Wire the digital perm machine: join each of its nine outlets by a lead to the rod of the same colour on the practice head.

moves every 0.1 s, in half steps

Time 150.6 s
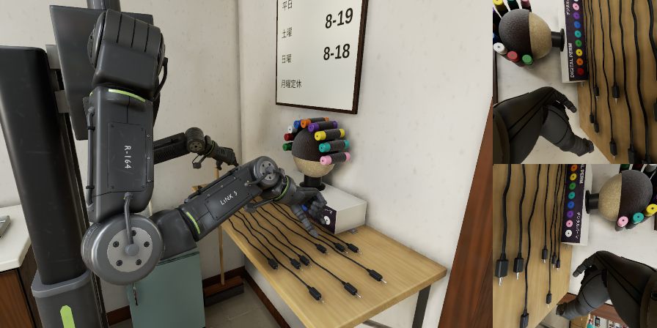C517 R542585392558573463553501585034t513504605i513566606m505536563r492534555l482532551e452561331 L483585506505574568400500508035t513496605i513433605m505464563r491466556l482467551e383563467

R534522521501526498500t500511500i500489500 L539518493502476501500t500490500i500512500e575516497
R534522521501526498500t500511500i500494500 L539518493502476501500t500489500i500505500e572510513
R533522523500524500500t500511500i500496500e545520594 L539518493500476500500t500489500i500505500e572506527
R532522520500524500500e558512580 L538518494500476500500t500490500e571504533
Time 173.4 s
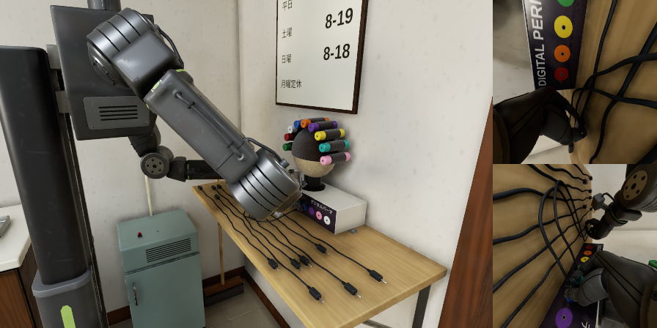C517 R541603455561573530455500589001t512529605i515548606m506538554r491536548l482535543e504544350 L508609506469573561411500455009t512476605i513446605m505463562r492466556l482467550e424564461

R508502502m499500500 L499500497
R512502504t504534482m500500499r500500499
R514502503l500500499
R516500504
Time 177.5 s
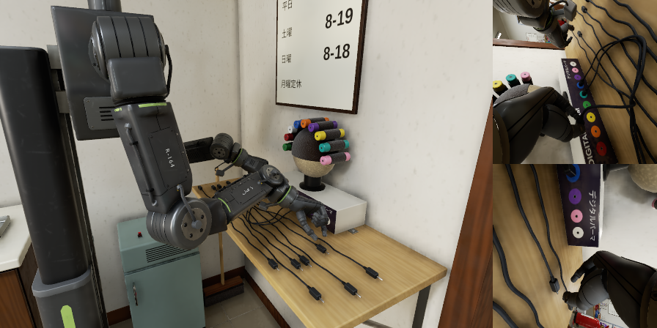C517 R547602409534573441587500550010t513523604i513555605m505536562r491534555l482533550e465566359 L516588475543573553423499564002t513472605i514451606m505462553r492465547l482465543e408562483

L520540459499546502500
L522544460498546499500
L526546466498544499500
R500502496 L535550479497538501500
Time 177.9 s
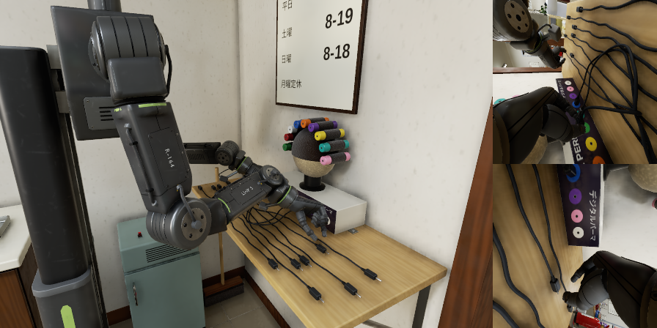C517 R547602409534573441587500550010t513523604i513555605m505536562r491534555l482533550e465566359 L521595468556573539443500582002t513472605i514451606m505462553r492465547l482465543e413557491

L539548493499530502500
L538540503499520502500
L530530503500512500500
L514518498t503487496r499499499
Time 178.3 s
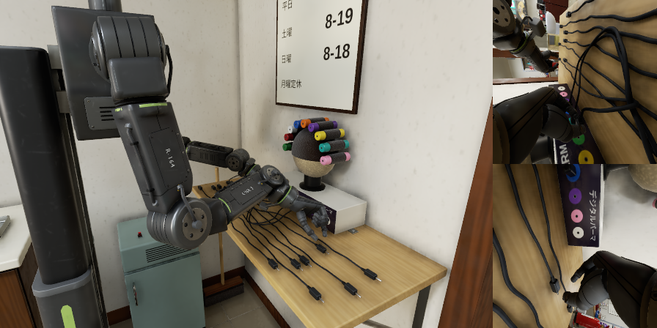C517 R547602409534573441587500550010t513523604i513555605m505536562r491534555l482533550e465566359 L528603468561573531455500589002t513472605i514451606m505462553r492465547l482465543e423552496

hold
L496502489
hold
hold
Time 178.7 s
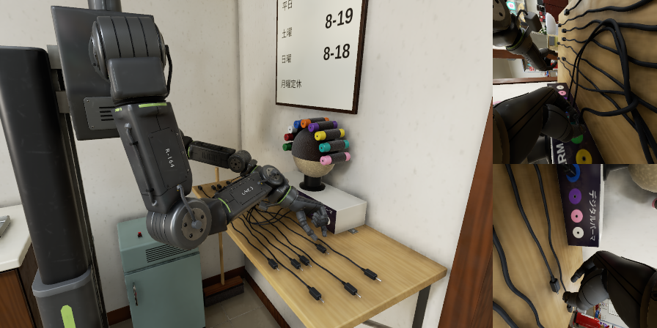C517 R547602409534573441587500550010t513523604i513555605m505536562r491534555l482533550e465566359 L529604469561573531455500589002t513471605i514451606m505462553r491464547l482465543e424552496

hold
hold
hold
R501502494
hold
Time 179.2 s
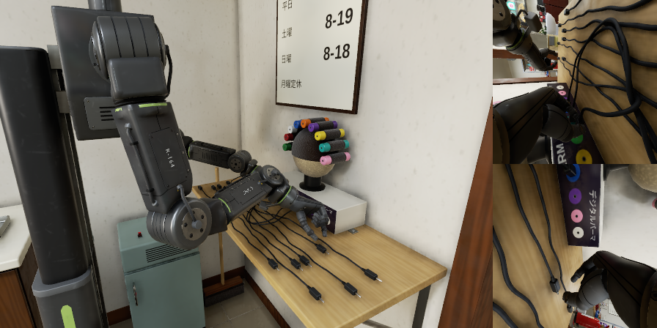C517 R547602409534573441587500550010t513523604i513555605m505536562r491534555l482533550e465566359 L529604469561573530455500590002t513471605i514451606m505462553r491464547l482465543e424552496

hold
hold
R498512495500502500500 L495498488
R496524496 L496496489
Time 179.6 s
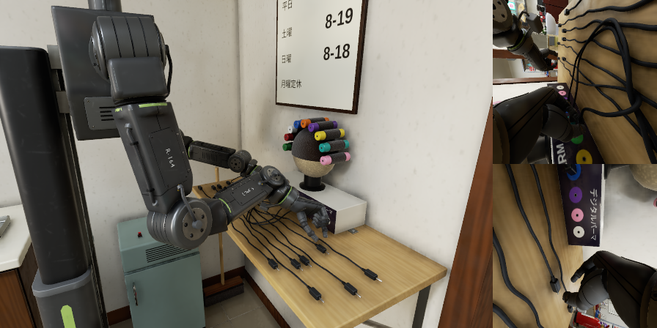C517 R548603409533573441587500549010t513523604i513555605m505536562r491534555l482533550e465566359 L529603469561573530455500590002t513471605i514451606m505462553r491464547l482465543e424552496

R496532496 L498496490
R497532496500502500500 L500496491
R498530495 L502498492
R498526495 L504500493
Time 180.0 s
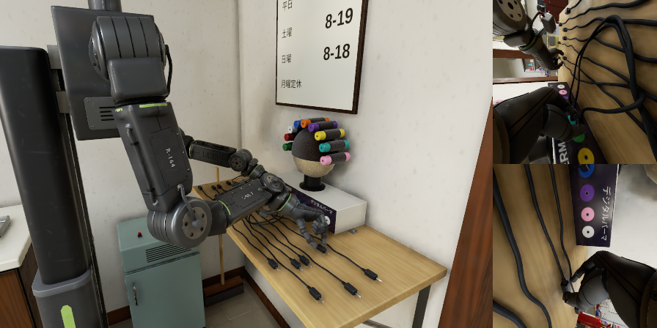C517 R547608409533573440587500548010t513523604i513555605m505536562r491534555l482533550e465566360 L530603469561573530455500590002t513471605i514451606m505462553r491464547l482465543e425551497

R498518495 L504500493499502502500
L504500493
L504500493
L504500493
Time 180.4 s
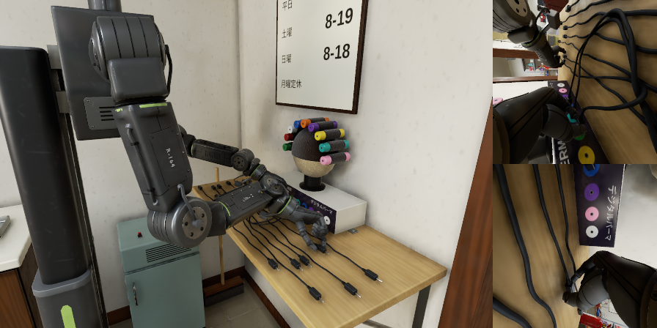C517 R547609409533573440587500549010t513523604i513555605m505536562r491534555l482533550e465566360 L532603470561574530456500590002t514471605i514451606m505462553r491464547l482465543e427550497

hold
L498502490
hold
hold
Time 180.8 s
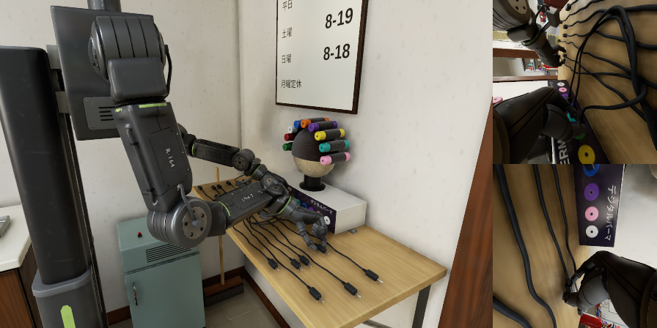C517 R547609409533573440587500549010t513523604i513555605m505536562r491534555l482533550e465566360 L532603471561574530456500590002t514471605i514451606m505462553r491464547l482465543e427550497

hold
L499500488t502484494i502515494r500500501
L502500492t503475489i504524488m500500501l500500501
L505500494t504468483i506531482
L504500496t504468483
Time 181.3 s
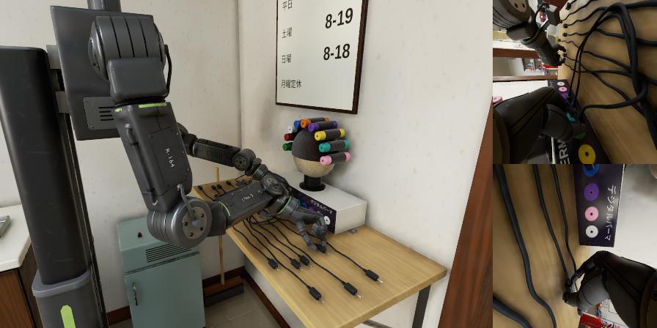C517 R547609409533573440587500549010t513523604i513555605m505536562r491534555l482533550e465566360 L533603471561574530456500590001t514471604i514451605m505462553r491464548l481465543e428550497

L506500496i507531481m500500499l500500499
L508502497r500500499
L510502498
L507500499
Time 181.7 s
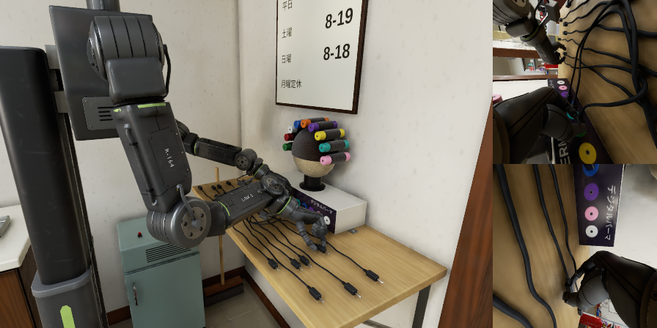C517 R547609409533573440587500548010t513523604i513555605m505536562r491534555l482533550e465566360 L535603471561574530456500590001t515470604i513452605m505462553r491464547l481465543e430549498

L505500498
hold
hold
hold
Rt500504500i500496500 L499500493t500483494i503517493
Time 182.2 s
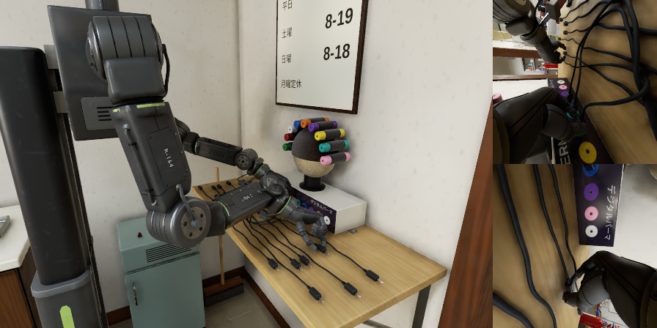C517 R547609409533573440587500548010t513523604i513555605m505536562r491534555l482533550e465566360 L535603472561574529456500590001t516470604i513452605m505462553r491464547l481465542e431548498

R501506498 L495500488t499500500i500501500
Ri500495500 L492500485t500501500i500499500
Rt500504500i501495500 L488498483t500502500i500499500
R498502495t500504500i501495500 L476484477500496500500i500499499
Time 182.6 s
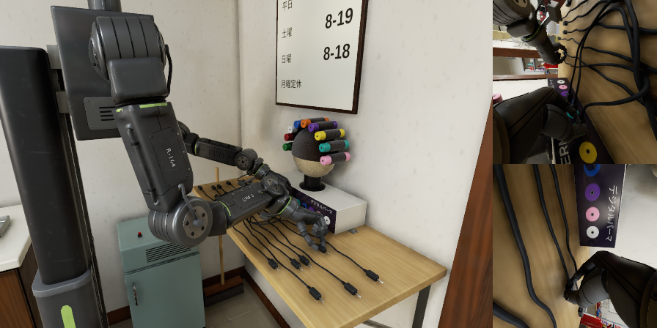C517 R548610409533573440587500549004t513527604i513551605m505536562r491534555l482533550e465566361 L535603472561574530456500590004t516473605i513449606m505462553r491464547l481465542e430549498

Rt500499500 L464468473500486500500t500502500i500498500
Rt500504499i500496499 L453460479503476499500t498504500i499495500m500501504r500500502l501501503
Rt500508497i501491496m500500498r500500498l500500498 L449464490503466499500t497504500i499496500r500501503
Rt501511497m500500497l501500498 L451478505502460501500t497502500m500501507r500502506l501502505
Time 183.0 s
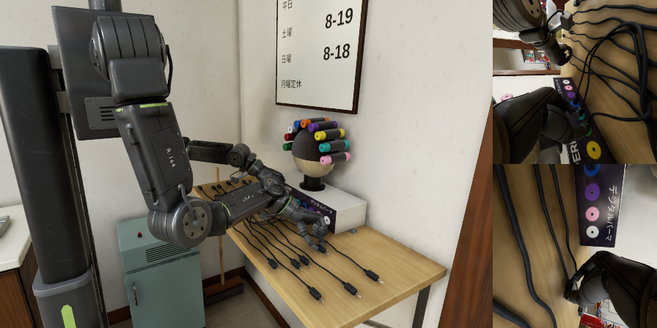C517 R547610409533573440587500549003t513527604i513549605m505536562r491534555l482533550e465566360 L528597470557573538445500583009t515476605i513445605m506463555r491465549l482466544e421555493

R500498496t501506498i501496498r500500497 L456490516500456500500m500500504l500501503
R499480497500498500500t501505499i501497499m500500497l501500498 L460500523500456500500m500499503r500500503l500500503
R497458496501492498500m500500497r500500498 L461502525503456499500m500500502r500500502l500500501
R494434499501482498500t500504499r500500498 L460504523503456499500m500500503r500500502l500500501
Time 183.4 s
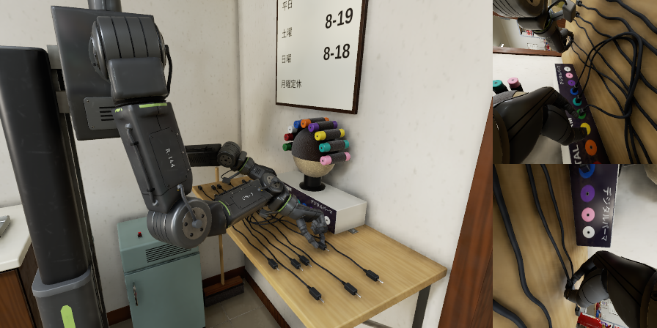C517 R547606409534573441587500550003t513528604i514550605m505537558r492534552l483533547e465566359 L520595474545574551425500566010t513477605i512445605m506463560r491466553l482467548e411561484

R490420502500472500500i500496499m500500498r500501498l500501499 L460502523502456501500l500500501
R489418508500464500500t500505498i500495498 L460502523502456501500r500500502
R488426512500458500500t501506498i501493498m500500498r500501498l500501499e532490485 L461504525502456501500l501500501
R486438515500456500500t501507498i501492498l500501498e538490483 L461504525502456501500
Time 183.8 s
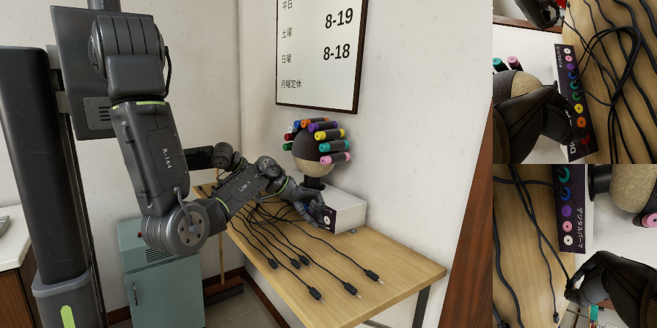C517 R546592411546573449575500566003t513528604i513549605m505537556r492535550l482534546e465565351 L513595480530574561410500544010t513477605i512445605m506463562r491466555l482467549e405565474

R484450519500454500500t501509498i501492498m500500498r500501498 L461504525502456501500e494506472
R482466522502454501500t501510497i501491497m500501498r500501498 L461504525502456501500e501502489
R480482526502454501500i502490496l500501499 L461504525502456501500e506498505
R480498530502454501500m500501498r500501498l500501499 L463504526502456501500e511498514
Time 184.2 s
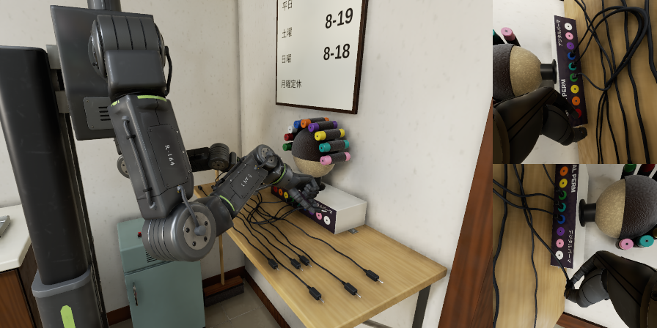C517 R544584417558573464553500585002t513528604i513549605m505538554r492536548l482535544e469562343 L506595486512574567402500518010t513477605i512445605m506463562r491466556l482467549e403566468

R480506532500454500500 L463502526502456501500e512500508
R480510532500454500500 L464502527502456501500
R480510532500454500500 L463502526502456501500
R480512530502454501500 L463502526502456501500
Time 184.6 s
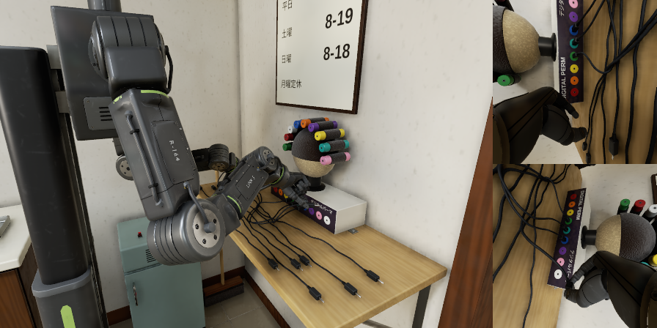C517 R540585424566573481527500596003t513528604i514549605m505538553r492536547l482535543e474559337 L499596491494574567400500491010t513477605i512445605m506463562r491466556l482467549e403567465

R480514532502454501500 L463504526502458501500e519502476
R482518531502454501500 L466508523502458501500
R484524532502452501500 L471516519502462501500
R487534531501452503500 L483528512502468501500
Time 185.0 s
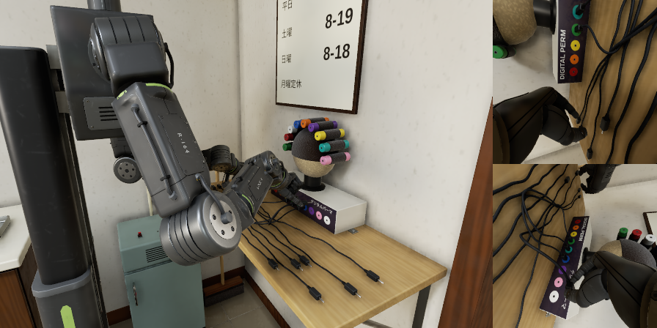C517 R537587431569573501498500600003t513528604i514549605m505538553r492536547l482535543e481555333 L492597496477573564406500466010t513477605i512445605m506463562r491466556l482467549e404567458

R488540532501452503500 L491538505502476501500
R493546532500454500500 L498530499500486500500
R497548532502456501500
R512552530502460501500
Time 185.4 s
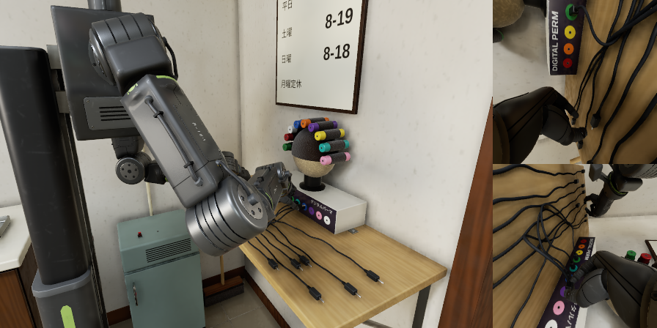C517 R535595439565573520470501595003t513528604i514549605m505538553r492536547l482535543e491550334 L491602497469573561410500455010t513477605i512445605m506463562r491466556l482467549e406567456

R528552529502468501500
R538544523500480500500
R535532515500490500500
R521518506
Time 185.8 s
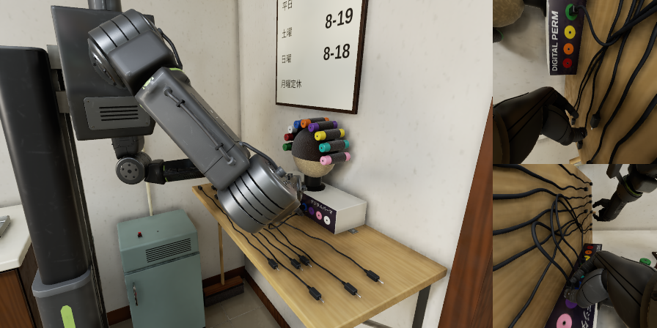C517 R541603444561573530456500590003t513528604i514549605m505538553r492536547l482535543e501544340 L491602497469573561410500455010t513477605i512445605m506463562r491466556l482467549e406567456

Rt502509498i500493498 L497502496
Rt502505499i500496499
Rt502504499i500497499m500499502r500499501l500499501
Rt501504499m500499503r500499502
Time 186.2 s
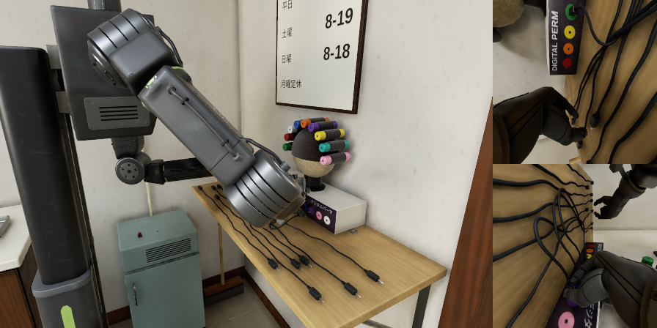C517 R542604445561573530456500590003t514528604i513550605m505538553r492536547l482535543e503543341 L491602497470573561410500456010t513477605i512445605m506463562r491466556l482467549e406567456

Rl501499502
Rm500500502r500499502
R495500497
L499502497
hold
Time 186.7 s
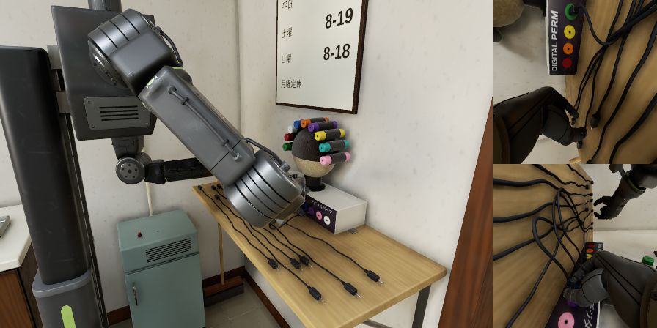C517 R542604445561573530456500590003t514527604i513550605m505537556r492535550l482534545e503543341 L491602497470573561410500456010t513477605i512445605m506463562r491466556l482467549e406567456

hold
hold
R500500500 L498510495
R502500501 L499520493
R505500503 L499530493
